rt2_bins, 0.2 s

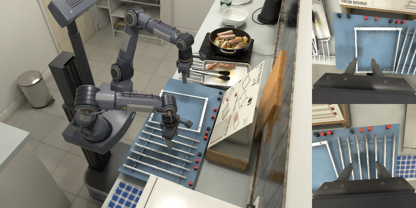R 513 -160 189, 9 0 -100, 0 -100 0, 70. L 463 194 257, 7 0 -100, 0 -100 0, 43. Base. Camera 744 -814 1164, -29 62 -73, 92 38 -5

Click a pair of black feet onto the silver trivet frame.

0 156 138 110 129 122 128 183 153 142 106 129 123 128 182 128 128 128
